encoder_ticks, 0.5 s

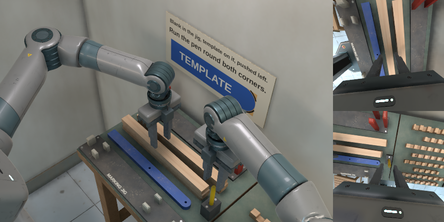R joints 97 22 -87 101 -83 95 -101, 576 -46 971, 0 0 -100, 0 -100 0, 36. L joints 98 40 -98 104 95 -85 -26, 599 202 904, 0 0 -100, 100 0 0, 44. Torso joints 634. Base. Camera 86 -416 1861, 46 52 -72, 75 -66 -1
3151,2299,1063,3195,1105,3124,903,36,3160,2500,928,3236,3125,1079,1752,44,634,0,0,2048

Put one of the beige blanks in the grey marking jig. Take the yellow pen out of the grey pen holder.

3088,2303,1022,3209,1036,3072,907,36,3133,2499,919,3234,3099,1100,1754,44,634,0,0,2048
